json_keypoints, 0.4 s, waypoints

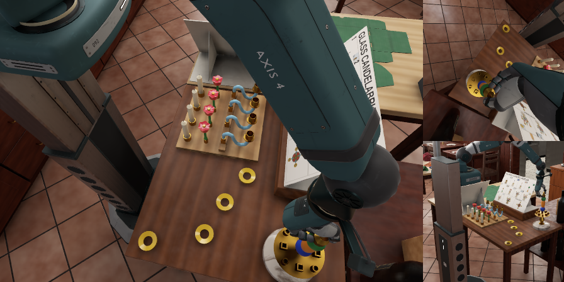R 636 -253 294, 60 -8 -80, -79 11 -60, 25, tips 15 28 124, 22 68 125, 4 67 125. Base. Camera 476 -379 799, -15 50 -86, 98 21 -5
{"arm": {"points": [564.5, -243.5, 390.2, 653.9, -255.7, 307.9, 618.6, -250.9, 281.0], "thumb": [15.0, 27.7, 123.8], "index": [21.6, 67.8, 125.2], "middle": [3.9, 66.9, 125.1]}, "base": [0.0, 0.0, 0.000]}

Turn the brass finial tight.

{"arm": {"points": [564.9, -239.3, 391.1, 656.5, -257.4, 311.2, 615.3, -249.3, 279.5], "thumb": [14.8, 22.9, 124.0], "index": [21.7, 72.4, 125.3], "middle": [3.8, 72.1, 125.2]}}
